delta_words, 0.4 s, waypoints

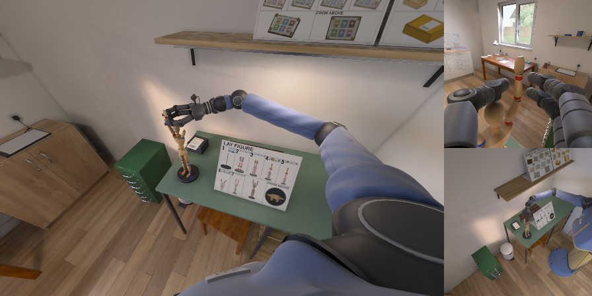R -252 386 596, -93 12 -34, -34 0 94, 30, tips 0 -27 177, 15 25 178, -15 26 179. Base. Head -22 44. Camera 781, 0 69 72, 100 0 0

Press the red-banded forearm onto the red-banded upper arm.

R up 20 tipleft 1 open 1t500500500i500501500m500500500 B500500500
